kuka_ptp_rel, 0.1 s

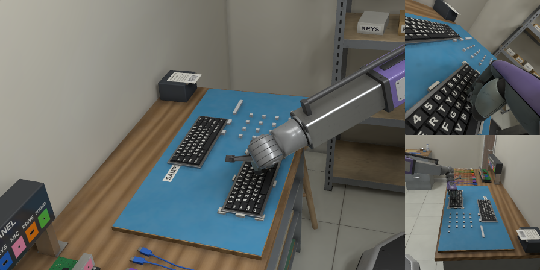R joints -20 73 186 -44 -97 124, 649 62 36, 2 -22 -97, -16 -96 22, 0, tips 22 45 80, 18 49 119, 6 36 87, -8 31 78, -19 32 71. Torso joints 706. Base. Camera 735 1167 872, 5 -84 -54, -100 -1 -8

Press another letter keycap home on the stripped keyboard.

PTP_REL {A1 0.01, A2 0.06, A3 -0.6, A4 -0.01, A5 -0.03, A6 -0.04}
